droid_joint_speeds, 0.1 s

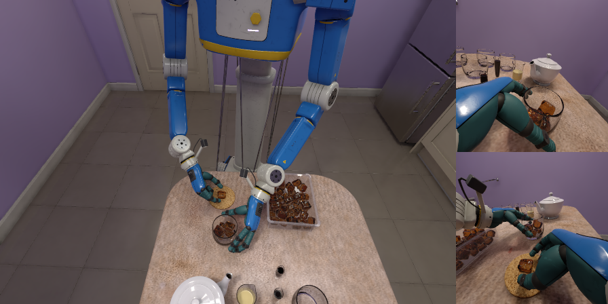R joints -1 12 -32 72 80 -28 -23, 398 23 30, -18 72 -67, 97 25 0, 28, tips 15 17 124, 15 76 125, 6 44 75. L joints -3 10 -23 71 -39 -6 116, 523 107 44, 43 -66 -61, -84 -55 0, 96, tips 15 12 123, 21 -106 124, 4 -106 125. Torso joints 797. Base. Camera 811 211 740, -64 -24 -73, -35 94 0

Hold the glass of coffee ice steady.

[0.05, 0.01, -0.09, -0.07, 0.10, 0.08, -0.05, 0.70, 0.000, 0.000, 0.000, 0.000, 0.000, 0.000, 0.000, 0.000, 0.000, 0.03, -0.09, 0.06, -0.09, -0.06, 0.04, -0.03, 0.00, 0.000, 0.000, 0.000, 0.000, 0.000, 0.000, 0.000, 0.000, 0.000, -0.004, 0.000, 0.000, 0.00]
